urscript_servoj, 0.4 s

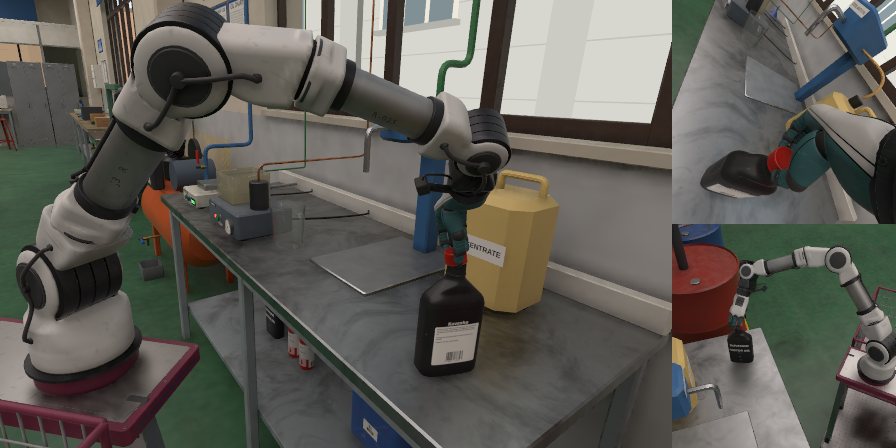R joints 109 37 39 81 17 60 -101, 450 -721 242, 4 -19 -98, 98 21 0, 31, tips 14 25 124, 20 71 125, 3 71 125, -13 66 122. Camera -250 -627 508, 94 16 -31, 18 -98 3
servoj([1.8968, 0.6476, 0.6878, 1.4063, 0.2963, 1.0402, -1.7617])
rq_move(172)
set_thumb([0.014, 0.025, 0.124])
set_index([0.020, 0.071, 0.125])
set_middle([0.003, 0.071, 0.125])
set_ring([-0.013, 0.066, 0.122])

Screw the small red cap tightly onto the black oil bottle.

servoj([1.8218, 0.7249, 0.6349, 1.2593, 0.2572, 1.2082, -1.6472])
rq_move(212)
set_thumb([0.016, 0.053, 0.115])
set_index([0.020, 0.053, 0.121])
set_middle([0.004, 0.061, 0.122])
